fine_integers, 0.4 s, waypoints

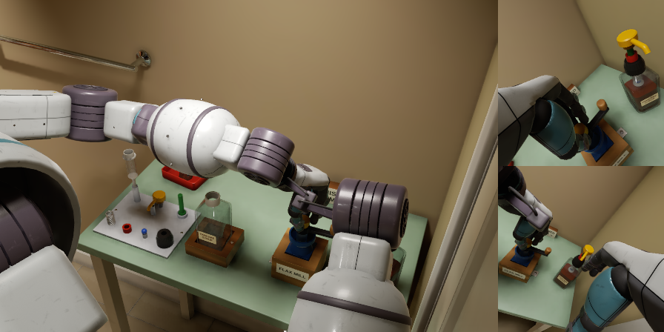R 484 -479 255, 0 0 -100, 100 0 0, 119, tips 21 -14 152, 30 130 154, 6 130 155. L 599 -299 166, -1 1 -100, -99 11 1, 19, tips 22 -39 153, 33 -76 154, 9 -80 155. Camera -101 -635 918, 65 44 -62, 57 -82 0
48440,-47911,25455,-22206,-22213,-6,11900,2127,-1354,15192,2995,12956,15361,573,13025,15452,59936,-29903,16588,20976,-23387,-159,1860,2214,-3927,15262,3325,-7639,15388,864,-8015,15482

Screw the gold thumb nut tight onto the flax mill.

48411,-47895,25468,-22207,-22217,-2,11900,2125,-1353,15192,2996,12954,15362,572,13023,15453,59953,-29592,16599,11001,-29363,-79,396,2101,-4730,15069,3330,-7472,15371,869,-7406,15292
